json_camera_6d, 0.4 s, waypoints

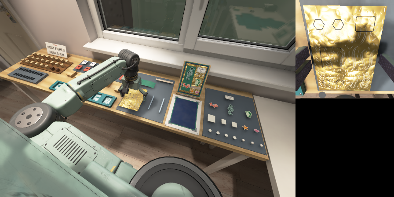R -79 -7 702, 0 64 77, 94 25 -21, 120. Base. Camera 548, 0 -64 -77
{"arm": {"position": [-0.079, -0.007, 0.702], "rotation": [0.328, -0.728, 0.602, 0.945, 0.253, -0.208], "gripper": 0.120}, "base": [0.000, 0.000, 0.000]}

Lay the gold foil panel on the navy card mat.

{"arm": {"position": [-0.079, -0.007, 0.702], "rotation": [0.328, -0.728, 0.602, 0.945, 0.254, -0.208], "gripper": 0.109}, "base": [0.000, 0.000, 0.000]}
